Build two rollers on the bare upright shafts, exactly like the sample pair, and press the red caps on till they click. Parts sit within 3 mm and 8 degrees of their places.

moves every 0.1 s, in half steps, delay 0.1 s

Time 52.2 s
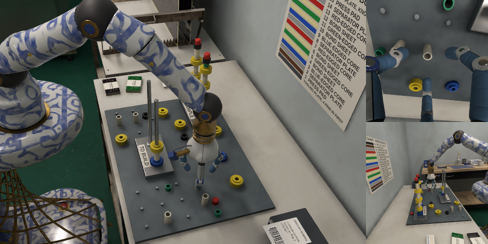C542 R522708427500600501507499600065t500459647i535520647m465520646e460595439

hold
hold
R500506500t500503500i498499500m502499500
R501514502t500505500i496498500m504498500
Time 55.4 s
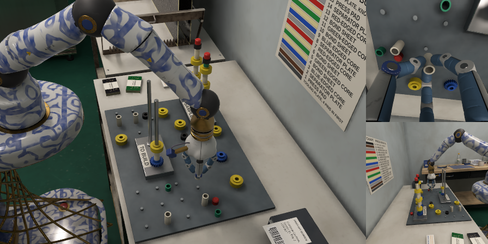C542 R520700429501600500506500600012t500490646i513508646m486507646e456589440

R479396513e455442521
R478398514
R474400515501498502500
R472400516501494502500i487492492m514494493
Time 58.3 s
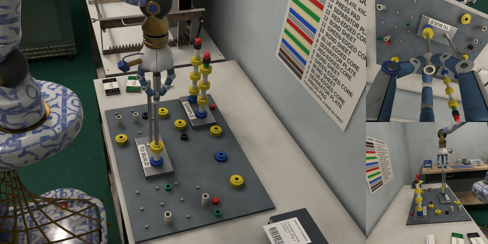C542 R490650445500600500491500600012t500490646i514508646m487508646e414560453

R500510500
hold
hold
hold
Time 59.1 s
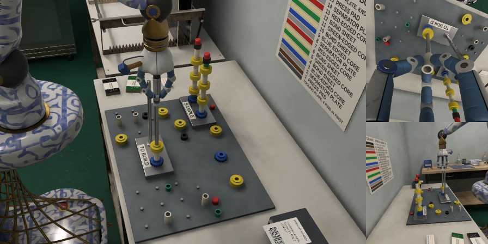C542 R490651446500600500491500600014t500485645i514506646m486507646e415560453

Rt500496499
Rt500494500
hold
hold
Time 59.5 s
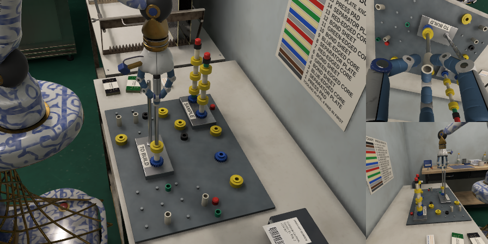C542 R490651446500600500491500600018t500479645i514506646m486507646e415560453

hold
R500516496516498502500
R501534493532498504500
R502552490538500503500
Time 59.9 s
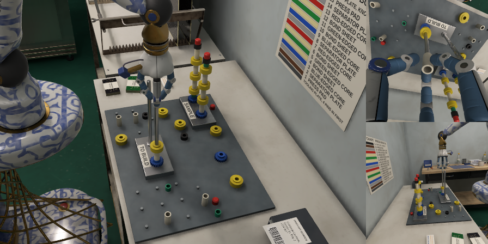C542 R490655446498599511490488599019t500478645i514507646m486507646e418561450

R501566491540502502500
R501574491540502502500
R501576491538500503500
R501576493534500503500
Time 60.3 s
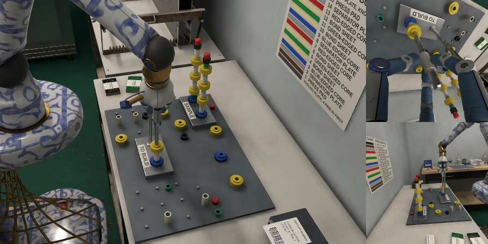C542 R490669445496592540491460591019t500478645i514507646m486507646e428567440

R499576494527500502500
R500568496515500500500
R501560497
R499550498
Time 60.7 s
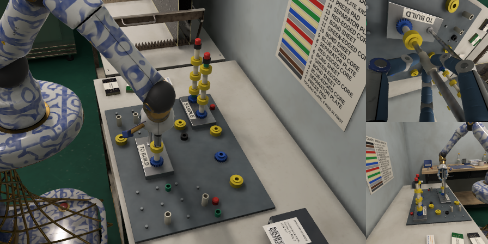C542 R490684445495586551492448585019t500478645i514507646m486508646e437575432

R498540496
R500526496
R501514497
hold
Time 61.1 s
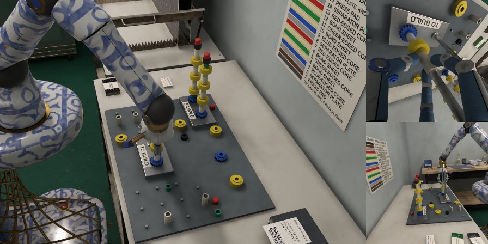C542 R490690445495586551492449585020t500478645i514507646m486508646e440578430

R499502498
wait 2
R501500497t500499501i493498497m507497497
R501502497i498499499m502499499
Rt500499500i501500500m499500500
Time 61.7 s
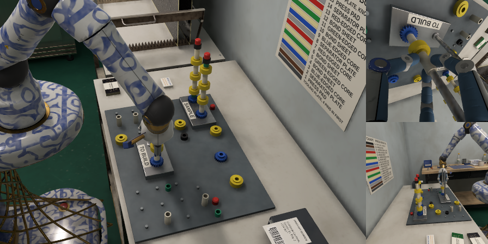C542 R490690445495586551492449585020t500477646i514507646m486508646e440578430

Ri501501500m499501500
R500496496t500498500i501501500m499501500
R501490493t500497500i502501500m498501500
R502480488t500494500i506503500m494503500
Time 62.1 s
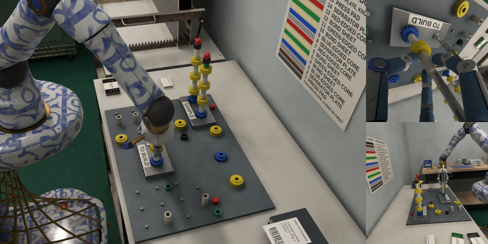C542 R490690444495586551492449585025t500476645i516509647m484509647e440578430

R504474483t500488501i514508500m487508500
R515474474496500500500t500483501i517510500m484510500
R531476465491500499500t500488501m487508500
R558484467484500498500t500495500
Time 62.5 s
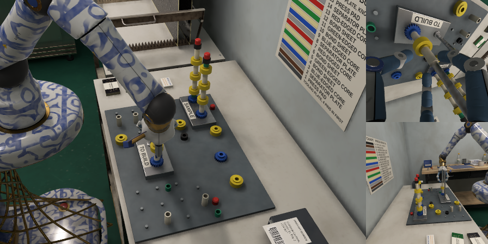C542 R493685439495587549492451587056t500461647i530517647m470517647e439577430

R581496472478500499500t500501500i503502500
R597508483472498497500
R601514492468498496500
R601518496466500497500
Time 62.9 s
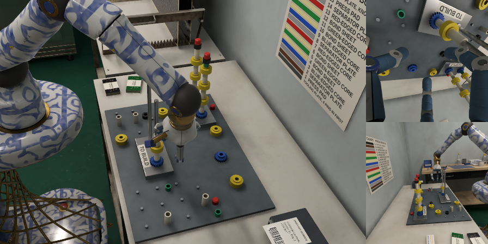C542 R511685434496594533490466594064t500460647i534519647m465520647e449584435

R600524501467500494500
R601530503469500494500
R597536504470500495500
R593546504476500495500
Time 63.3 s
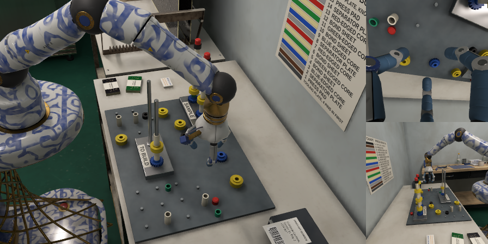C542 R532690433498599511490489599064t500460647i534520647m465520647e463598443

R587556504482498494500
R569570503
R551578502
R529570503499500498500
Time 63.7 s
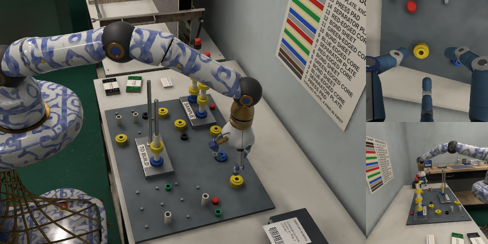C542 R549703433499600501489499599064t500460647i534520647m465520647e473623445

R513554501
R503530501499500498500
R500510500
hold
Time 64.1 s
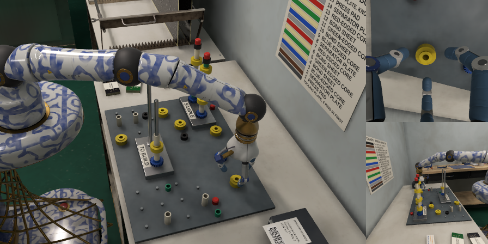C542 R551713433500600500489500599064t500460647i534520647m465520647e474630445

hold
R503510497t500505500i496498500m504497500
R504520494
R502530495t500505500i496498500m504497500
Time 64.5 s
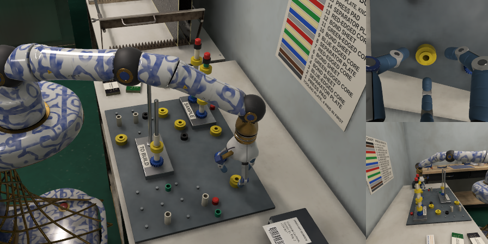C542 R552714432500600500489500599059t500463647i533519647m467519647e474632445

R499532498t500505500i496498500m505498500
R500526500t500505500i496498500m505498500
R500516500t500505500i496498500m505498500
R500508500t500505500i496498500m504497500
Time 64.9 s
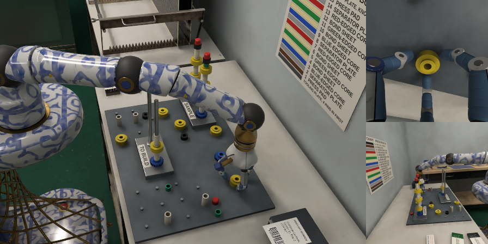C542 R552720432500600500489500599047t500469647i528516647m472516647e474637445

Rt500505500i496498500m504497500
Rt500505500i496498500m504497500
Rt500505500i496497500m505498500
Rt500505500i496497500m505498500
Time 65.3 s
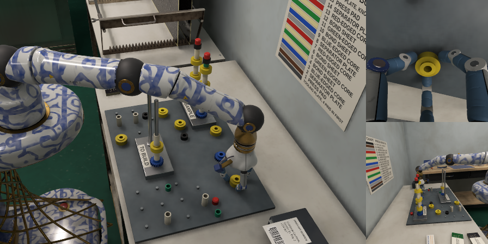C542 R552721432500600500489500599037t500475647i524514647m477513647e474637445

Rt500502499i497498499m503498499
Rt500505497i492496496m508495496
Rt500509496i486493494m513492494
Rt500511496i486492494m514492493
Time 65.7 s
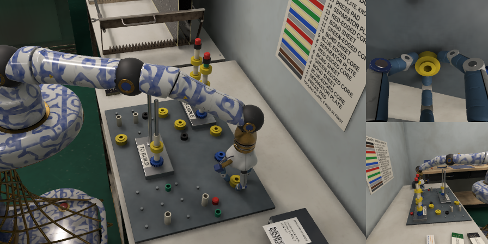C542 R552721432500600500489500599034t500476646i523513646m478512647e474637445

Ri487493494
R500494500
R498472501
R494444501
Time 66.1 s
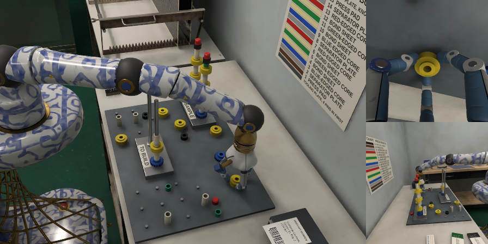C542 R552720432500600500489500599033t500477646i522513646m478512646e474635445

R480420504
R466406508e478384516
R456402510
R450404510
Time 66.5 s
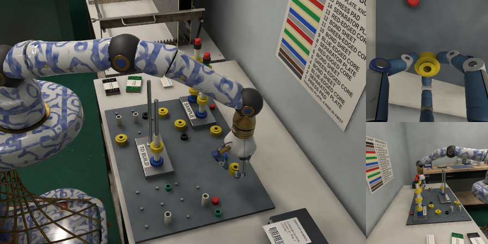C542 R547702433501600500489500599033t500477646i522513646m478512646e469611447

R446408510
R444408511
R443410513
R441412514501502502500
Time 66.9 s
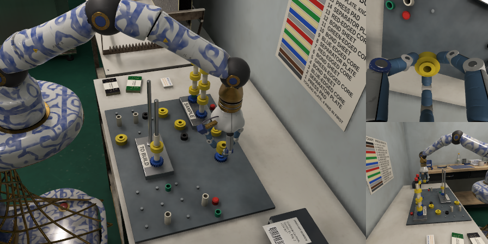C542 R535682436501600500489500599033t500477646i522513646m478512646e458590450

R438412513
R438414513
R436416514
R433418516
